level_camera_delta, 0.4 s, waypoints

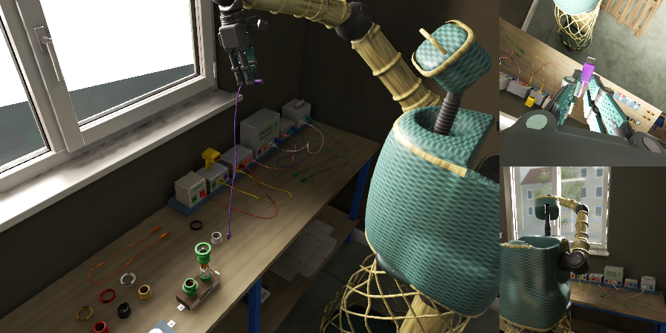R -4 400 960, 24 97 -10, -43 1 -91, 16. Camera 1162, 0 59 81, 100 -1 0

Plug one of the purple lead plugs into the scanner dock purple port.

R500500500501499501484
